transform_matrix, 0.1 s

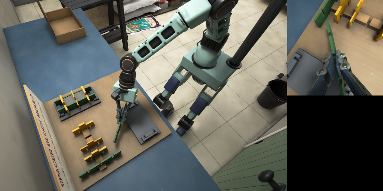R 631 -41 90, 43 24 -87, 54 -84 3, 6. Camera 799 233 798, -40 -36 -84, -72 69 5
matrix: 0.728 0.537 0.427 0.631 0.483 -0.843 0.236 -0.041 0.487 0.034 -0.873 0.090; gripper: 0.006

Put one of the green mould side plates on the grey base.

matrix: 0.650 0.649 0.396 0.616 0.569 -0.761 0.313 -0.035 0.504 0.022 -0.863 0.106; gripper: 0.000
